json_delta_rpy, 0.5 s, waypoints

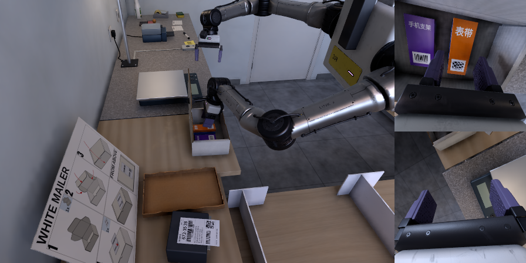R 558 -266 253, 6 42 -91, 99 -14 0, 94. L 567 -44 68, 26 2 -97, 7 -100 0, 52. Camera 615 823 741, -1 -76 -65, -100 1 0

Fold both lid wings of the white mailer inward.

{"right": {"position": {"x": 0.2, "y": 0.2, "z": -0.2}}, "left": {"position": {"x": -23.4, "y": 41.3, "z": 67.2}, "rotation": {"roll": -0.4, "pitch": -1.4, "yaw": -9.7}}}
